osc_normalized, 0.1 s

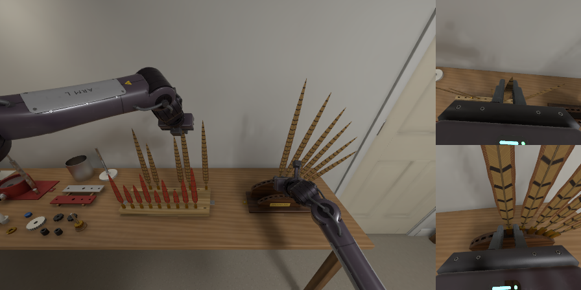R 686 -281 138, 86 0 -50, 0 -100 0, 21. L 721 139 362, 71 0 -71, 0 -100 0, 15. Base. Head 0 31. Camera 145 -1 650, 85 0 -52, 0 -100 0

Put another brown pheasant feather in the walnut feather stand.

[0.002, 0.002, -0.001, 0.000, 0.000, 0.000, 0.53, 0.001, 0.002, -0.001, 0.000, 0.000, 0.000, 0.78, 0.000, 0.000, 0.000, 0.000, 0.000]
